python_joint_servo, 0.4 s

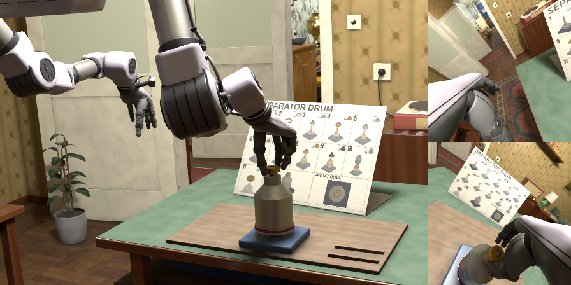R joints -29 16 117 -12 -59 46, 314 -384 195, -1 -1 -100, 86 -52 0, 41, tips 15 18 125, 23 74 126, 5 75 125, -11 40 65, -27 37 59. L joints 29 -14 63 164 56 -172, 635 25 223, 0 0 -100, -100 0 0, 96, tips 15 12 123, 26 -105 124, 5 -106 125, -16 -106 122, -40 -102 103. Torso joints 672. Base. Camera -1055 -567 575, 95 22 -22, 21 -98 -6
right.servo_j([-0.509, 0.274, 2.034, -0.217, -1.030, 0.802])
right.gripper.move(0.041)
right.move_thumb(0.015, 0.018, 0.125)
right.move_index(0.023, 0.074, 0.126)
right.move_middle(0.005, 0.075, 0.125)
right.move_ring(-0.011, 0.040, 0.065)
right.move_little(-0.027, 0.037, 0.059)
left.servo_j([0.510, -0.239, 1.100, 2.855, 0.981, -3.010])
left.gripper.move(0.096)
left.move_thumb(0.015, 0.012, 0.123)
left.move_index(0.026, -0.105, 0.124)
left.move_middle(0.005, -0.106, 0.125)
left.move_ring(-0.016, -0.106, 0.122)
left.move_little(-0.040, -0.102, 0.103)
torso.move(0.672)
base.move(0.000, 0.000, 0.000)

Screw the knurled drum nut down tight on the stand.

right.servo_j([-0.611, 0.720, 2.054, 0.620, -0.705, -0.054])
right.gripper.move(0.040)
right.move_thumb(0.015, 0.018, 0.124)
right.move_index(0.023, 0.074, 0.125)
right.move_middle(0.005, 0.075, 0.126)
right.move_ring(-0.011, 0.040, 0.066)
